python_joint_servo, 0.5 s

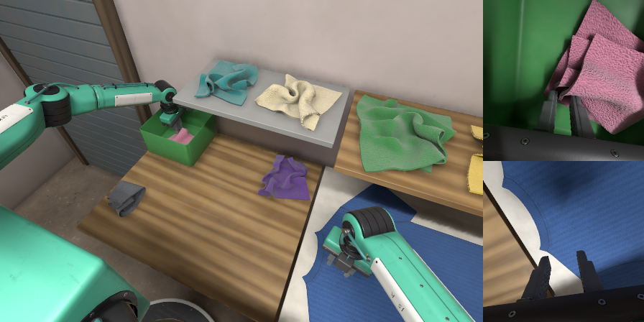R joints 65 85 -80 120 -100 79 -129, 425 -456 139, -1 -1 -100, -26 -97 2, 36. L joints 79 25 -104 48 93 -64 -66, 786 280 39, 11 -2 -99, -99 0 -11, 18. Torso joints 689. Base. Camera 119 -328 808, 60 27 -75, 41 -91 -1
right.servo_j([1.132, 1.492, -1.398, 2.103, -1.748, 1.373, -2.251])
right.gripper.move(0.036)
left.servo_j([1.382, 0.443, -1.810, 0.845, 1.623, -1.110, -1.148])
left.gripper.move(0.018)
torso.move(0.689)
base.move(0.000, 0.000, 0.000)

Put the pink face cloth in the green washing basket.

left.servo_j([1.407, 0.451, -1.797, 0.860, 1.630, -1.161, -1.155])
